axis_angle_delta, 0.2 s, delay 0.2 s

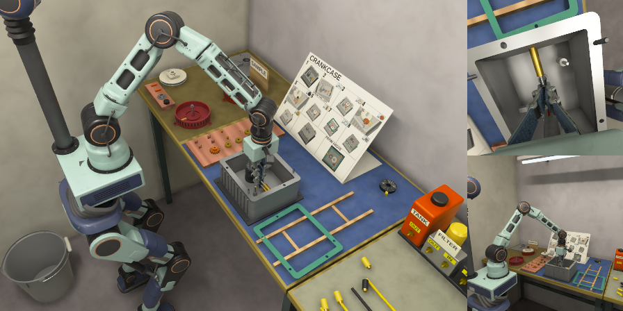R 426 -294 56, 0 0 -100, -100 1 0, 3. Base. Camera -132 -1036 1061, 38 61 -70, 85 -53 0

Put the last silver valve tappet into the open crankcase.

position: 0.0 -1.5 0.0; rotation: -0.03 0.47 -0.88 0.1; gripper: 0.4
